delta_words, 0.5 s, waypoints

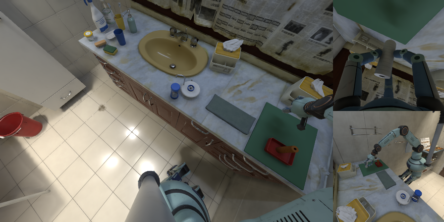R 674 540 244, 45 81 38, -67 3 74, 27, tips 0 -24 146, 18 11 146, -17 10 144. Camera 671, 0 92 38, 100 0 0

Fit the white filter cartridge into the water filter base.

R left 116 up 2 away 42 tipnear 1 ccw 10 tipleft 2 close 15t500516493i485485490m512489493
